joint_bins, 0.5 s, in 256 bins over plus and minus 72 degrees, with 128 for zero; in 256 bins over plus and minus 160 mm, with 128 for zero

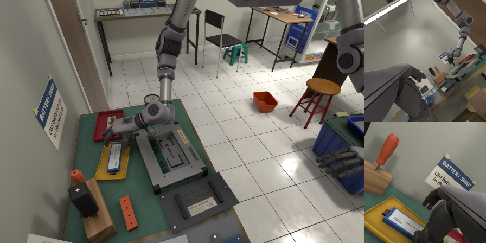R joints -19 22 76 -43 -70 117, 252 -592 82, 0 -41 -91, 1 -91 41, 59, tips 15 10 124, 24 83 125, 5 83 125, -11 40 66, -27 38 59. L joints 33 8 42 85 -93 -105, 508 104 160, 0 -68 -73, 0 73 -68, 96, tips 15 12 123, 26 -105 124, 5 -106 125, -16 -106 122, -40 -102 103. Torso joints 649. Base. Camera 827 -393 688, -75 9 -66, 12 99 0

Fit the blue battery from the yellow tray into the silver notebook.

129 142 129 179 140 108 154 128 129 128 128 128 128 128 128 128 128 128 128 128 128 128 128 128 128 128 128 128 255 128 128 128 128 128 128 128 128 128 128 128 128 128 128 128 128 128 128 128
